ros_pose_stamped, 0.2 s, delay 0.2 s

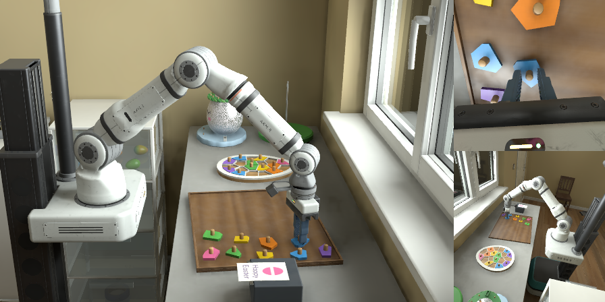R 633 -200 31, 0 0 -100, -28 96 0, 25. Camera 407 -1610 809, 2 94 -35, 100 -2 0
pose: {position: {x: 0.6331, y: -0.1997, z: 0.0312}, orientation: {x: 0.140, y: -0.990, z: 0.000, w: 0.002}}
gripper: {position: 0.0245}

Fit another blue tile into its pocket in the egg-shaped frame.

pose: {position: {x: 0.6332, y: -0.1998, z: 0.0308}, orientation: {x: 0.140, y: -0.990, z: 0.000, w: 0.001}}
gripper: {position: 0.0000}
